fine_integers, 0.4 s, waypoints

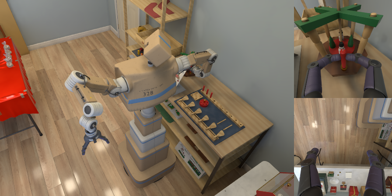R 288 -520 347, 0 0 -100, 0 100 0, 126, tips 0 -74 146, 0 74 147. L -265 662 107, -82 37 -43, 41 91 0, 9, tips 0 14 130, 0 -12 131. Base. Camera 977 -606 1417, -59 36 -72, 50 86 2
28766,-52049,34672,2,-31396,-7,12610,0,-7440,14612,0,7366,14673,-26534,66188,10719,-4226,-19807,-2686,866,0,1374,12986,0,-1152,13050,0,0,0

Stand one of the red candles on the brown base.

28796,-52042,34682,1,-31406,-14,12610,0,-7436,14613,0,7360,14675,-26577,66201,10460,-4250,-19845,-2626,0,0,1007,12812,0,-481,12673,47,-2,0
